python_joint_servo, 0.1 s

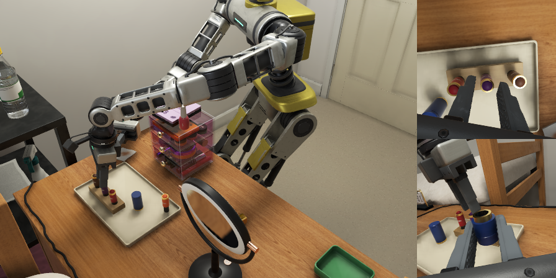R joints 43 -15 -35 40 -62 26 -106, 601 196 91, 52 86 0, 86 -52 0, 25. L joints 93 32 -112 47 -79 66 -158, 631 322 84, 19 2 -98, 12 -99 0, 29. Torso joints 352. Base. Camera 576 1144 794, -23 -76 -60, -95 30 -1
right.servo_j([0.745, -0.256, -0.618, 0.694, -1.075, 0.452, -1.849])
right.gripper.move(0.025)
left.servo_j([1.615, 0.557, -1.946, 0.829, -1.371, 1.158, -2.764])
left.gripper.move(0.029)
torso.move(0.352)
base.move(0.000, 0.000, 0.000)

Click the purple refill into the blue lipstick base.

right.gripper.move(0.000)
left.servo_j([1.566, 0.539, -1.943, 0.797, -1.376, 1.121, -2.773])
